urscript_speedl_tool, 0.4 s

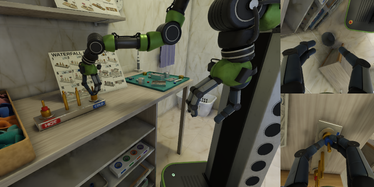R -250 234 643, 5 100 -5, 93 -6 -37, 11, tips 0 -14 145, 12 13 147, -12 15 146. L 169 181 309, -38 93 -1, 93 38 4, 60, tips 0 39 145, 12 -38 146, -12 -38 146. Base. Camera 314, -1 36 93, 100 2 0

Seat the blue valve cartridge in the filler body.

speedl(in_tool([0.001, 0.000, 0.008, 0.00, 0.00, 0.00]), a=5) # right
rq_move(255) # right
set_thumb([0.000, 0.000, 0.000]) # right
set_index([0.000, 0.000, 0.000]) # right
set_middle([0.000, 0.000, 0.000]) # right
speedl(in_tool([0.000, 0.000, 0.000, 0.00, 0.00, 0.00]), a=5) # left
rq_move(133) # left
set_thumb([0.000, 0.000, 0.000]) # left
set_index([0.000, 0.000, 0.000]) # left
set_middle([0.000, 0.000, 0.000]) # left
set_base([0.000, 0.000, 0.000])
